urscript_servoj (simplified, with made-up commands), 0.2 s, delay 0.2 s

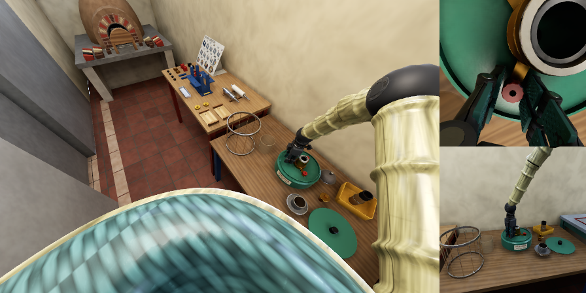R joints 108 -17 10 78 -8 -29 94, 792 51 813, 0 0 -100, -92 -38 0, 31. Torso joints 780. Base. Camera 106 49 1620, 46 40 -80, 66 -75 0
servoj([1.8845, -0.2994, 0.1688, 1.3655, -0.1455, -0.5107, 1.6404])
rq_move(184)
set_torso([0.780])
set_base([0.000, 0.000, 0.0000])

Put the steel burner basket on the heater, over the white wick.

servoj([1.9107, -0.2989, 0.1745, 1.3839, -0.1379, -0.5162, 1.6422])
set_base([0.000, 0.000, 0.0002])
